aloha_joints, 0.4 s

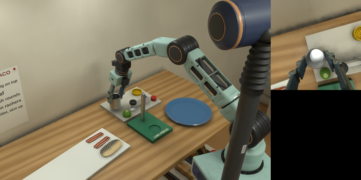R joints -26 54 -2 66 2 44 1, 677 294 94, 25 11 -96, 39 -92 0, 57. Torso joints 407. Base. Camera -643 655 1025, 79 -28 -54, -33 -94 1
[-0.445, 0.941, -0.030, 1.147, 0.029, 0.771, 0.011, 0.41, 0.407, 0.000, 0.000, 0.000]

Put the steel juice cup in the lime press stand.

[-0.596, 0.724, -0.091, 1.525, 0.043, 0.617, 0.101, 0.36, 0.407, 0.000, 0.000, 0.000]
